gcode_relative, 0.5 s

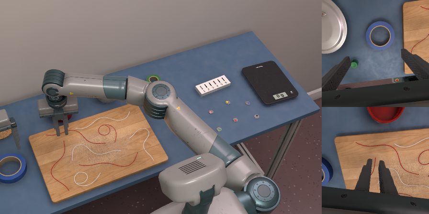R 661 172 80, 0 0 -100, -24 -97 0, 17. L 600 404 170, 0 0 -100, 0 -100 0, 128. Camera -355 384 1463, 55 -33 -77, -44 -89 7

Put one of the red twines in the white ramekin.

T1 G91 G1 X-10.6 Y2.2 Z-15.8
T2 G91 G1 X0.1 Y-0.1 Z0.0
